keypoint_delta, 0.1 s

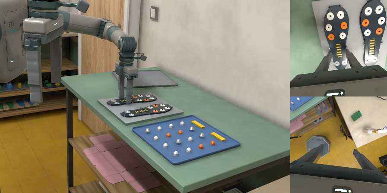R -216 274 742, 0 100 0, -6 0 -100, 128. L -56 567 1447, 1 100 0, 55 0 -83, 59. Base. Camera 595, 2 36 93, 100 -7 0

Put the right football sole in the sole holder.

R500500500500500500500500500 L501501500503499492492499508 B500500500
